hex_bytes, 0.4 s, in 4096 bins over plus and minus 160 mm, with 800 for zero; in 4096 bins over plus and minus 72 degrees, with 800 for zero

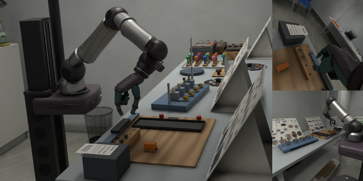R -59 436 1395, -7 100 -1, -95 -7 -30, 14, tips 15 26 124, 15 67 126, 7 44 75, -10 40 66, -21 39 59. Base. Camera 568, -2 25 97, 100 6 0

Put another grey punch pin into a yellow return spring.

94E8719FA7FC7FA853DAA800800800800800800800800800800800800800800800800800800
